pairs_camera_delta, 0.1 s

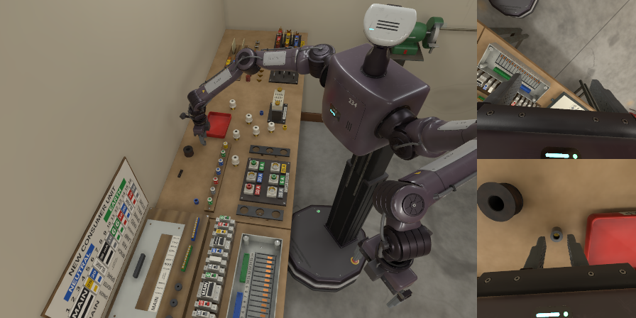R -181 -105 1660, 6 64 77, 18 -77 62, 33. L 321 282 756, 5 63 77, 43 68 -59, 110. Base. Camera 1249, -5 -63 -77

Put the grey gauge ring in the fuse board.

R: position x=-1 y=+1 z=+4 rotation rx=+0.2 ry=-0.2 rz=+0.3 | L: position x=+1 y=+0 z=+0 rotation rx=+0.0 ry=-0.1 rz=+0.1 | base forward=+0 left=+0 turn_left=+0.0
